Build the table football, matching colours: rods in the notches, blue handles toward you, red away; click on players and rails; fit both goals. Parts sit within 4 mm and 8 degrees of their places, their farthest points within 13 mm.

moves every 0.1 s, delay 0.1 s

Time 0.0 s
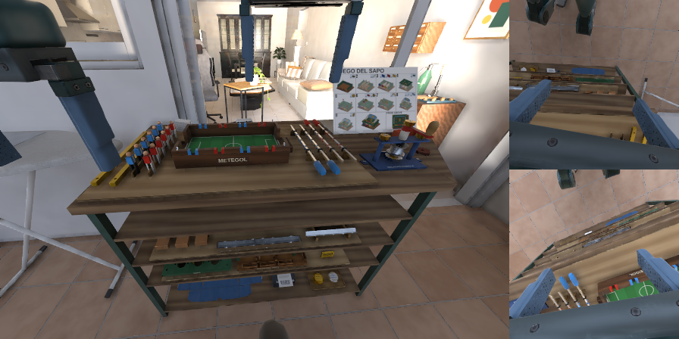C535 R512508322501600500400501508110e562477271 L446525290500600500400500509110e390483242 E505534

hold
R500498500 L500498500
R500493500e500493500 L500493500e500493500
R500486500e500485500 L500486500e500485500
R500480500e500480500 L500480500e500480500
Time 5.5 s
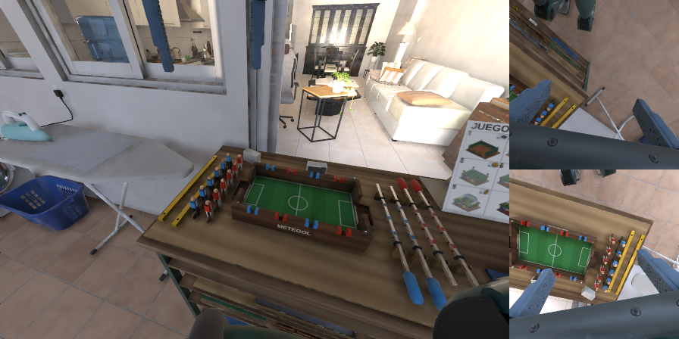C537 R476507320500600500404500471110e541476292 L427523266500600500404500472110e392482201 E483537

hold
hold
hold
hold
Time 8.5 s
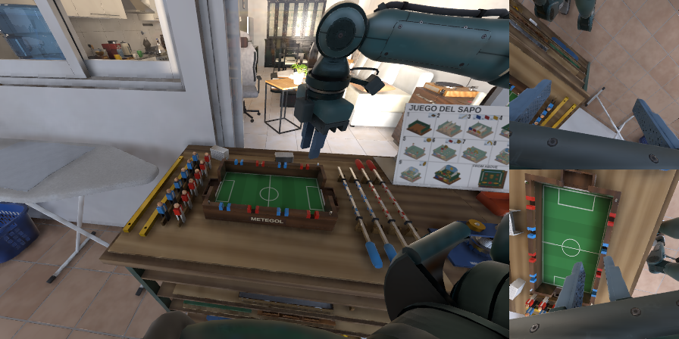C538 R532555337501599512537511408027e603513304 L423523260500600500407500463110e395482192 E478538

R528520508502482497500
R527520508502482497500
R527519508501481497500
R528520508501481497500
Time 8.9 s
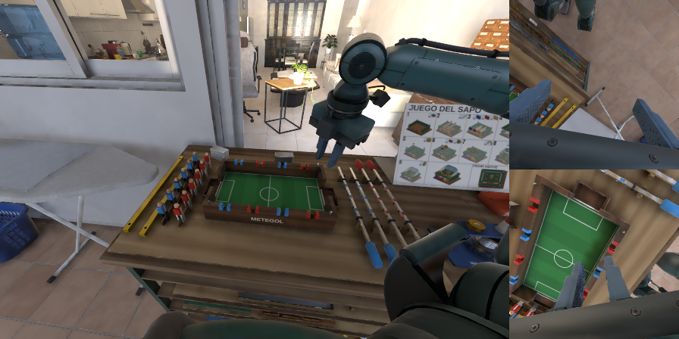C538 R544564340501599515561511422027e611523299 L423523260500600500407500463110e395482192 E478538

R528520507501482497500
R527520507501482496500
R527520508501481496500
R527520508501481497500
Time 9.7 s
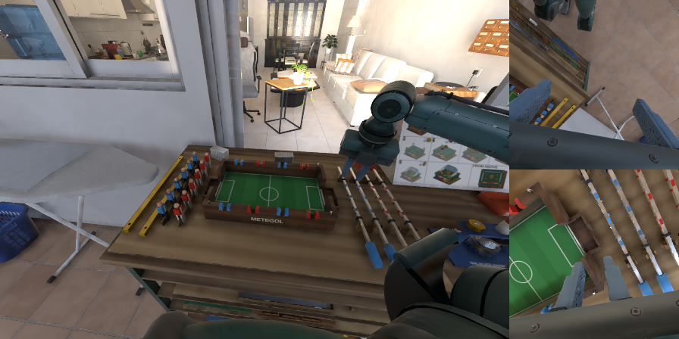C538 R568581347502598518594505466027e621540285 L423523260500600500407500463110e395482192 E478538

R524517507501483496500
R520514505501486497500
R511508503
R504502501501498500500
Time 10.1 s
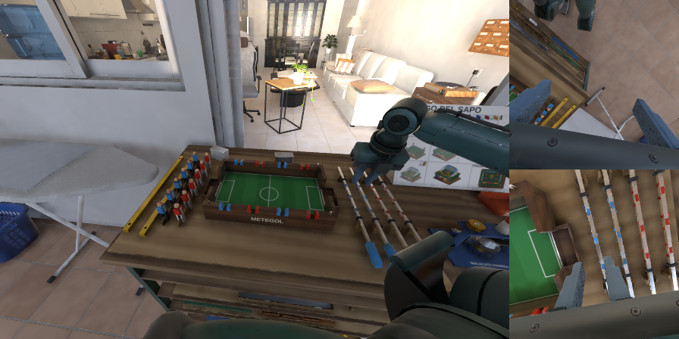C538 R577588350502598520599500488027e623544280 L423523260500600500407500463110e395482192 E478538

hold
hold
R499500500
hold
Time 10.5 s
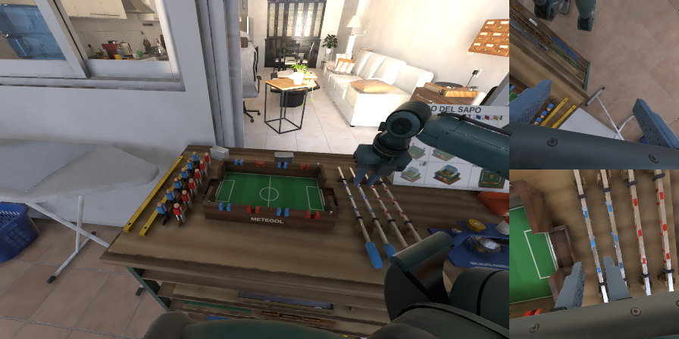C538 R578588350502598521599500489027e623544280 L423523260500600500407500463110e395482192 E478538

R499507499
R499520498
R499533497499500500500
R499543497
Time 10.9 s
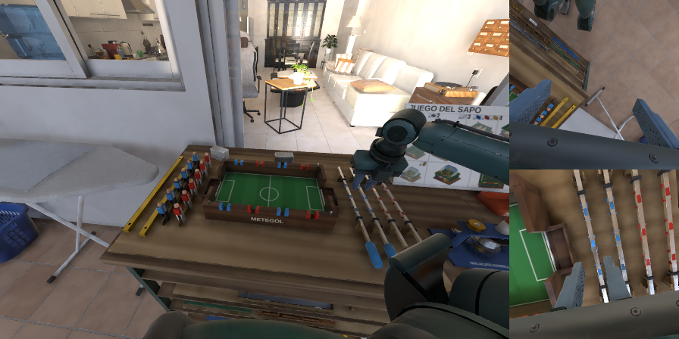C538 R577596349502598520599500489027e623544279 L423523260500600500407500463110e395482192 E478538

R500541498
R500532498
R500519499
R500508500
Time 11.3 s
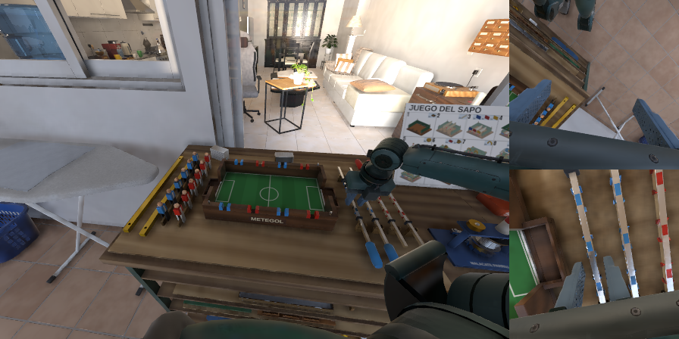C538 R577610349502598520599500489027e623544280 L423523260500600500407500463110e395482192 E478538

hold
hold
R500499500500500500474
hold
R500500500
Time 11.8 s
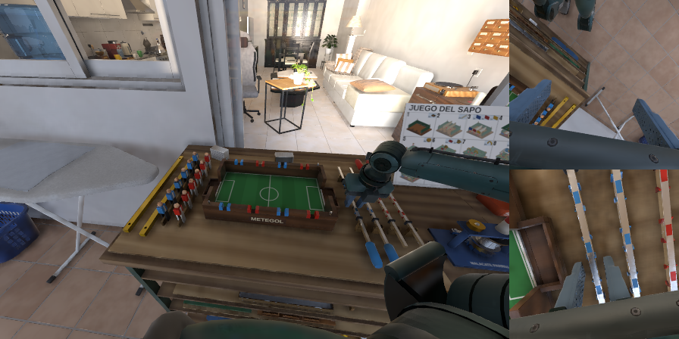C538 R577611349502598520599500489019e623543280 L423523260500600500407500463110e395482192 E478538

hold
hold
hold
R500498500
R499489500
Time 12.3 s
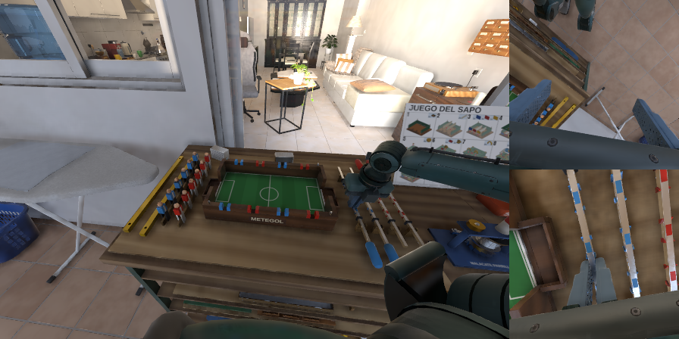C538 R577611349502598520599500489007e623543280 L423523260500600500407500463110e395482192 E478538

R496478501
R487469501
R476466503
R464475505
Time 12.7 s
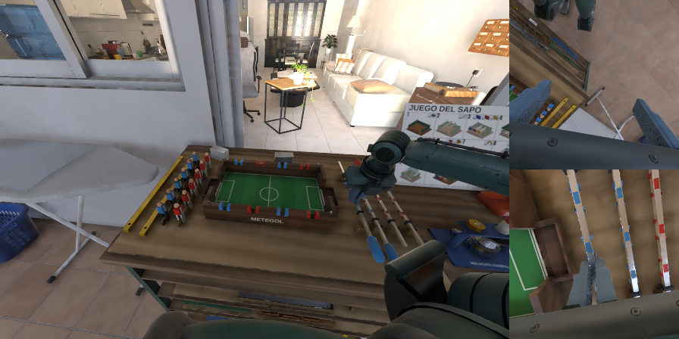C538 R573600349502598520599500489007e622542283 L423523260500600500407500463110e395482192 E478538

R454487505
R449496506
R449500506
R450501506
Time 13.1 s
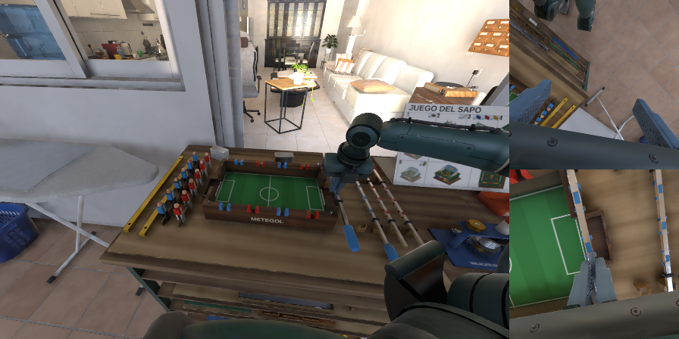C538 R551595352503598520599500489007e612533300 L423523260500600500407500463110e395482192 E478538

R449501505
R448501505
R449501506e459487532
R449501506e456487529
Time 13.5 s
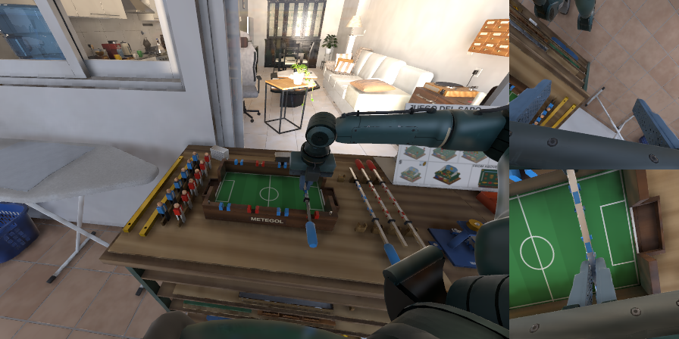C538 R529596354503598520599500489007e595527315 L423523260499600500407500463110e395482192 E478538

R449500506
R450501505
R450501506
R449501505
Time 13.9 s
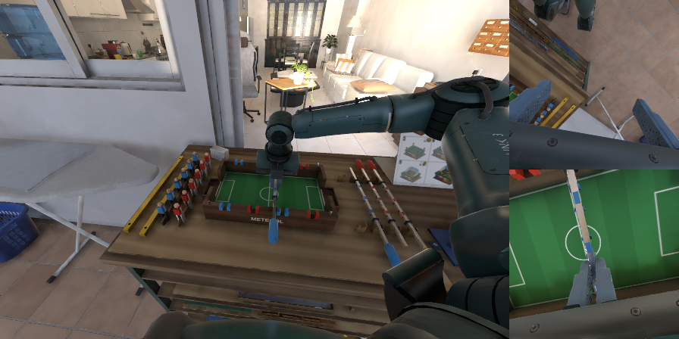C538 R509596356503598520599499489007e575525326 L423523260499600500407500463110e395482192 E478538

R449500505
R452501505e453500509
R456502505e457500505
R466504504
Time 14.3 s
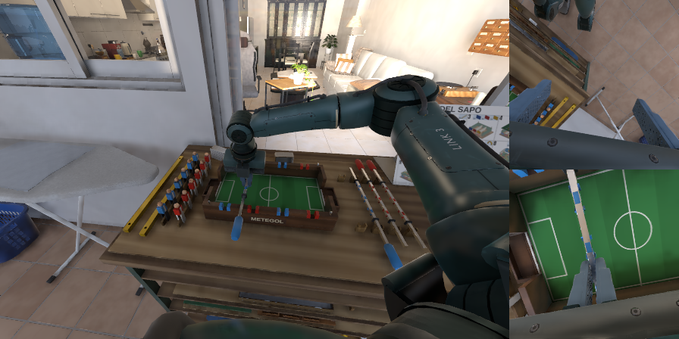C538 R488597359503598520599499489007e555525330 L423523260499600500407500463110e395482192 E478538

R476505503
R488503502
hold
hold
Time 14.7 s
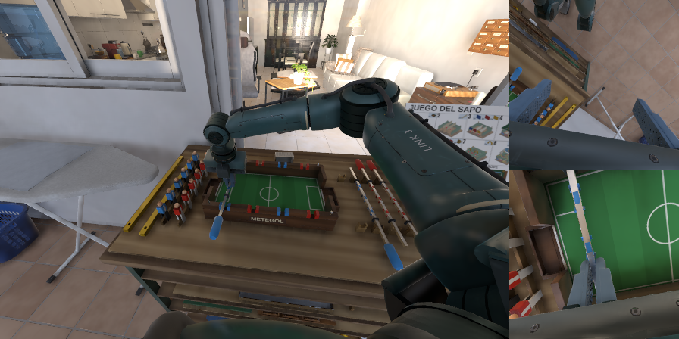C538 R479598360503598520599500489007e548527330 L423523260500600500407500463110e395482192 E478538

hold
hold
R501501500
R502502500
hold
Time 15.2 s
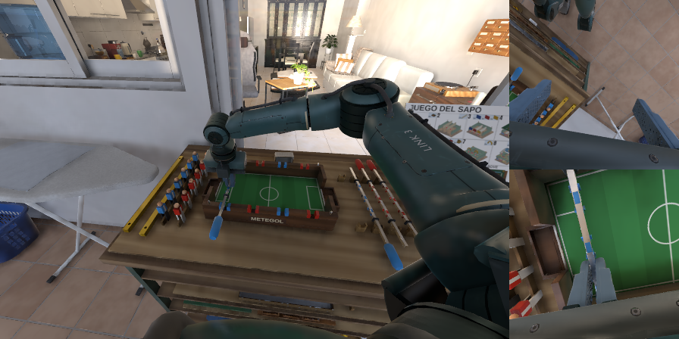C538 R479598360502598520599500489007e548527330 L423523260500600500407500463110e395482192 E478538

R501501500
R501505500
R501509500
R500510500
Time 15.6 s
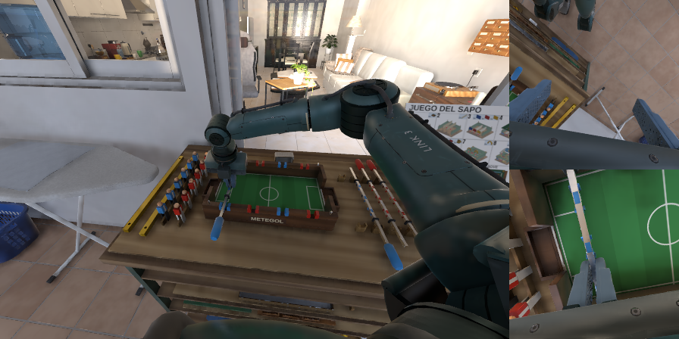C538 R480600360502598520599500489007e549528330 L423523260500600500407500463110e395482192 E478538

R500509500
R500505500
hold
hold
